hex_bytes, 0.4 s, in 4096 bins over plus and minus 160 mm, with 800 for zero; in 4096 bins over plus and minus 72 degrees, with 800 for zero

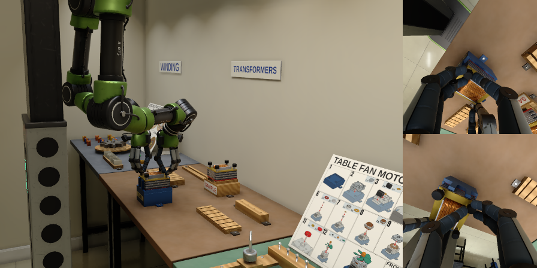R -125 392 1438, -2 100 -5, 85 -1 -52, 7, tips 0 -12 144, 12 11 145, -12 13 146. L -221 393 1460, 4 100 -4, 50 1 87, 7, tips 0 12 144, 12 -14 146, -12 -10 145. Base. Camera 1340, 0 17 98, 100 -2 0

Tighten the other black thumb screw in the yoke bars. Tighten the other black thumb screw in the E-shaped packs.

81880E8008387F5CE7FFF80081D7F08008008008007DF7F37EA7F37FE841810CEAFFF8007C47E180084F7DC80080E7FC800800800
